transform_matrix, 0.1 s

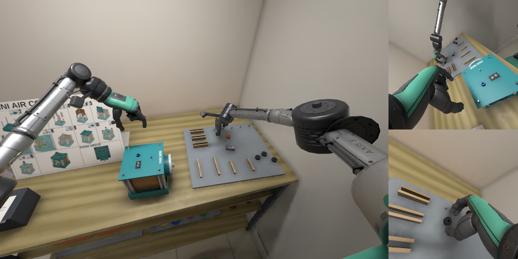R 658 -294 47, 0 0 -100, 95 -31 0, 37, tips 15 21 125, 24 72 125, 6 73 125, -10 40 66, -21 40 60. L 561 99 237, 0 0 -100, 3 100 0, 43, tips 15 -7 125, 15 -86 125, 6 -43 74, -10 -40 66, -21 -39 60. Base. Head -14 41. Camera 92 -20 615, 72 -18 -68, -23 -97 1
right matrix: 0.312 0.950 -0.003 0.658 0.950 -0.312 -0.001 -0.294 -0.001 -0.002 -1.000 0.047; gripper: 0.037; thumb: 0.015 0.021 0.125; index: 0.024 0.072 0.125; middle: 0.006 0.073 0.125; ring: -0.010 0.040 0.066; little: -0.021 0.040 0.060
left matrix: -1.000 0.031 -0.003 0.561 0.031 1.000 0.000 0.099 0.003 0.000 -1.000 0.237; gripper: 0.043; thumb: 0.015 -0.007 0.125; index: 0.015 -0.086 0.125; middle: 0.006 -0.043 0.074; ring: -0.010 -0.040 0.066; little: -0.021 -0.039 0.060
base: 0.000 0.000 0.000
head: -0.237 0.719

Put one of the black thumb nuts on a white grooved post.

right matrix: 0.311 0.950 -0.002 0.659 0.950 -0.311 0.000 -0.295 -0.001 -0.002 -1.000 0.039; thumb: 0.015 0.021 0.124; index: 0.024 0.073 0.125; middle: 0.006 0.073 0.126
left thumb: 0.015 -0.006 0.125; middle: 0.006 -0.043 0.073; little: -0.021 -0.039 0.059
head: -0.235 0.719
